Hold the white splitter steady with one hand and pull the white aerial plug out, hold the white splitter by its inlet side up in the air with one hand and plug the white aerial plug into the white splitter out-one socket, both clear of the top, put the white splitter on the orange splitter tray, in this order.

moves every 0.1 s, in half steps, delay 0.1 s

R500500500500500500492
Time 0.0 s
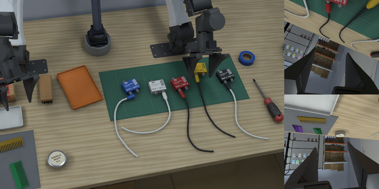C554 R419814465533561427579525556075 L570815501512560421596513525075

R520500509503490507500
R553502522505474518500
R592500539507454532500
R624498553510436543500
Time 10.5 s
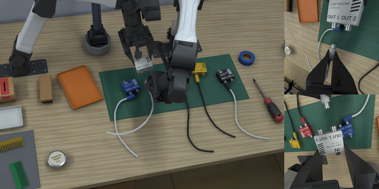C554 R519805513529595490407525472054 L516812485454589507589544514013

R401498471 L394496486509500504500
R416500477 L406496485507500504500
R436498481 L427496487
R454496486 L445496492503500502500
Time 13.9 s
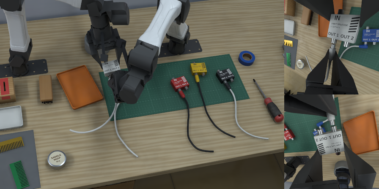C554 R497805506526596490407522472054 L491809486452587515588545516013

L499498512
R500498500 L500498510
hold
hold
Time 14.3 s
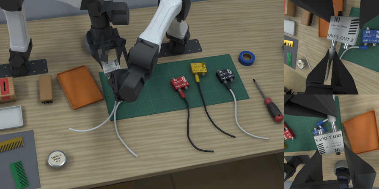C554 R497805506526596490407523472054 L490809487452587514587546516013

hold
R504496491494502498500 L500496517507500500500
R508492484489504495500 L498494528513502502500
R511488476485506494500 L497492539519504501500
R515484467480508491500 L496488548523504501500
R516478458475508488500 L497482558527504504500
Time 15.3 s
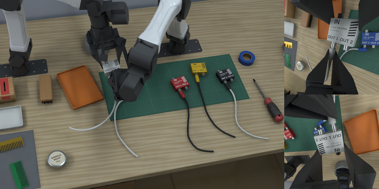C554 R497805506529595488407525473054 L490810490450585516587547516013

R526452426463514472500 L500464592545506512500
R527452424462514474500 L502464593548504511500
R529450425462514474500 L502464596
R529450425 L504462594546506507500
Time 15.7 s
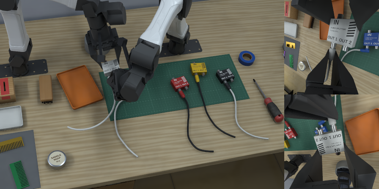C554 R496805505532594489408529474054 L489810490446583517584551516013

R528452427459516479500
hold
hold
R522458440465512484500 L505468571537504503500
R519468455475508488500 L506472552527502504500
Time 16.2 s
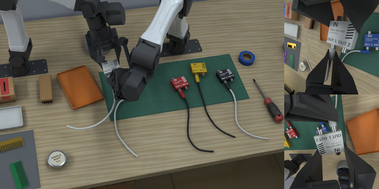C554 R497805506533594491408530474054 L489810491446582516584552515013

R514476469482504490500 L505478535517500504500
R508486484492500494500 L505484518508500503500
R503496499498498499500 L503492499498498503500
R498504513506496502500 L503498485490498500500
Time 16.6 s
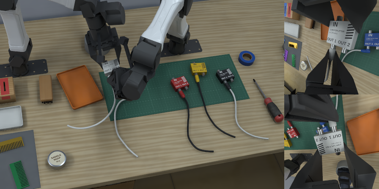C554 R497804506535593492409531473054 L490809489445583513583553515013

R495506514507496504500 L501500484490498500500
R495506511507496504500 L499500487
hold
hold
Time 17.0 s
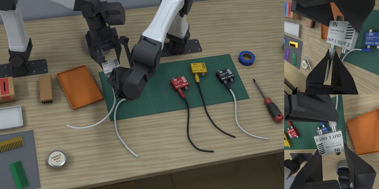C554 R497805507535594493409532472054 L490810488445583511583553514013

hold
R495504504503498502500 L498498496497500501511
R496502499501500503500 L499498502499500502500
R496500499499500502500 L498498503502500501500
R499498497 L501496503
R499498497498500499500 L510482492502496501500
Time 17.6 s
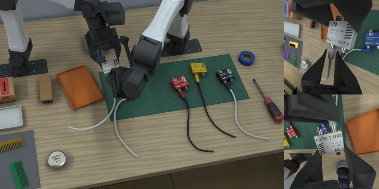C554 R497805507534594493409531473054 L490809489445583511583553514024

L525468481502492501500
L549454478502484501500
R497498498 L573450485502480501500
R474496502498502503500 L590456503502480501500
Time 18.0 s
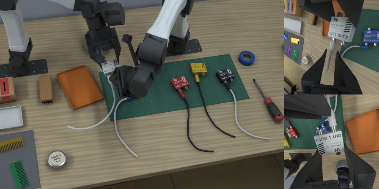C554 R496805507534594493409531473054 L499802485444583507582553522024

R447496507497502505500 L595466521501484503500
R415502505495506511500 L587478528499488502500
R397516502493506514500 L575484525499492502500
R402544501492508519500 L557486519
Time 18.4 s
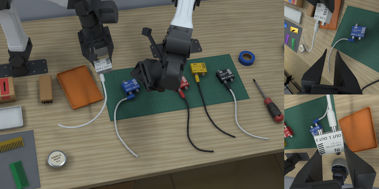C554 R485805508529595491407526474054 L513798489444583502580553529024

R418572503492508519500 L540490515502496501500
R448600501492508516500 L520492509
R473614501492506512500
R488608499494504508500
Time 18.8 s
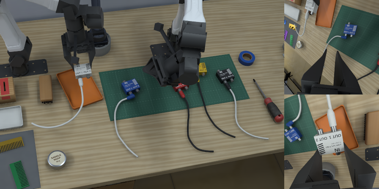C554 R472820509517598487404513477054 L520797491444583501579553531024

R492594497496504507500 L499498502
R495574497
R497560498496502502500
R497542498496502502500
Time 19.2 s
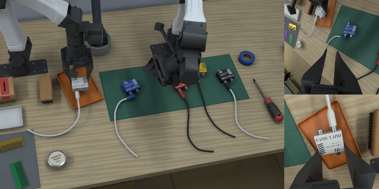C554 R470837510513598485403509479054 L520797491444583501579553531024

R498528496
R499514497
hold
hold
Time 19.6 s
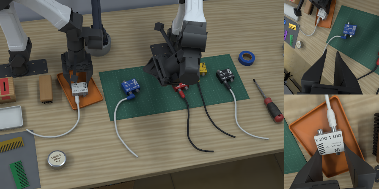C554 R470840509512598482402508479054 L520797491444583501579553531024

R499508502503500502511
R499506502
hold
R493502503
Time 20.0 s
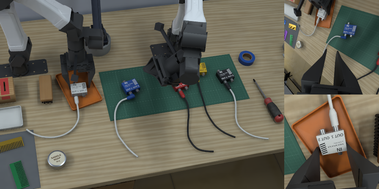C554 R471840509512598482403508479065 L520797491444583501579553531024

R493486503503500502500
R492464504
R491436503
R484416499
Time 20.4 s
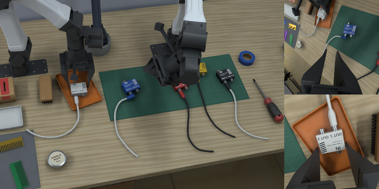C554 R470836508512598483402508479065 L520797491444583501579553531024

R471406493
R457404488
R453420487
R456442490
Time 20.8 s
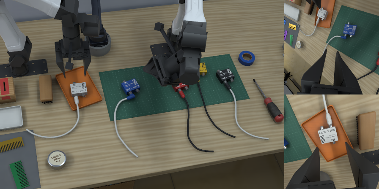C554 R465819507512598483402508480065 L520797491444583501579553531024

R470468494
hold
hold
R499498502
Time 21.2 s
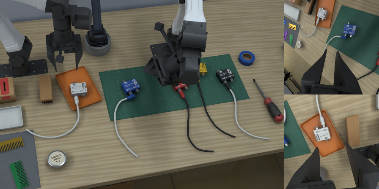C554 R460814506511598483402508480065 L520797491444583501579553531024

hold
hold
hold
hold
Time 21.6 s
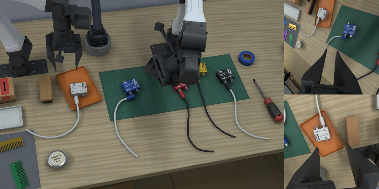C554 R460814506511598483402508480065 L520797491444583501579553531024

hold
hold
hold
hold
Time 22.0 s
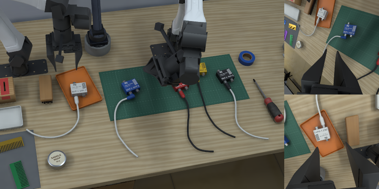C554 R460814506511598483402508480065 L520797491444583501579553531024

done
